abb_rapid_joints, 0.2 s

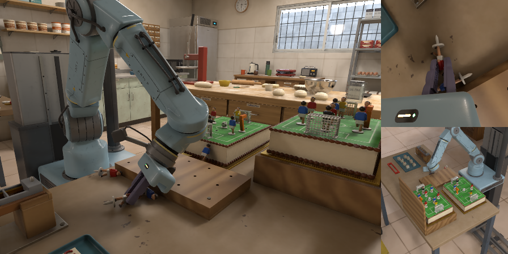R joints 18 33 24 111 -75 87 -55, 481 -116 17, -27 -59 -76, -91 42 0, 12. Torso joints 435. Base. Camera 864 -382 286, -62 73 -27, 76 65 1
MoveAbsJ [18.1,33.3,24.1,110.7,-75.4,86.5,-54.7], vmax, fine, tool0;
g_MoveTo 11.6;
Set_torso [435.3];
Set_base [0.0,0.0,0.0];

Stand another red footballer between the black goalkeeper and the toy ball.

MoveAbsJ [18.3,33.4,24.1,110.1,-75.1,86.3,-55.1], vmax, fine, tool0;
g_MoveTo 0.0;
Set_base [0.0,0.1,0.0];
